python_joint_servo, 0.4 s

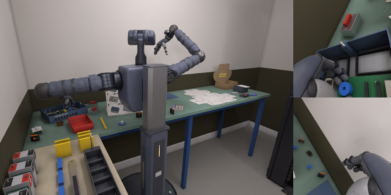R joints 13 109 36 101 124 -93 3, 357 -380 462, 0 0 -100, 91 42 0, 96, tips 15 -12 123, 21 106 124, 4 106 125, -13 107 122, -28 104 102. L joints 70 75 -81 91 108 -49 -41, 524 389 39, 0 1 -100, -69 73 1, 29, tips 16 -25 124, 24 -68 125, 6 -69 125, -10 -41 61, -22 -40 56. Torso joints 689. Base. Camera -876 536 547, 81 -51 -31, -53 -85 1
right.servo_j([0.219, 1.904, 0.628, 1.761, 2.157, -1.627, 0.051])
right.gripper.move(0.096)
right.move_thumb(0.015, -0.012, 0.123)
right.move_index(0.021, 0.106, 0.124)
right.move_middle(0.004, 0.106, 0.125)
right.move_ring(-0.013, 0.107, 0.122)
right.move_little(-0.028, 0.104, 0.102)
left.servo_j([1.215, 1.315, -1.421, 1.594, 1.885, -0.853, -0.721])
left.gripper.move(0.029)
left.move_thumb(0.016, -0.025, 0.124)
left.move_index(0.024, -0.068, 0.125)
left.move_middle(0.006, -0.069, 0.125)
left.move_ring(-0.010, -0.041, 0.061)
left.move_little(-0.022, -0.040, 0.056)
torso.move(0.689)
base.move(0.000, 0.000, 0.000)

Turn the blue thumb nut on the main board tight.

left.servo_j([1.222, 1.380, -1.469, 1.831, 1.257, -0.735, 0.312])
left.gripper.move(0.028)
left.move_index(0.024, -0.069, 0.125)
left.move_ring(-0.010, -0.039, 0.065)
left.move_little(-0.022, -0.040, 0.058)
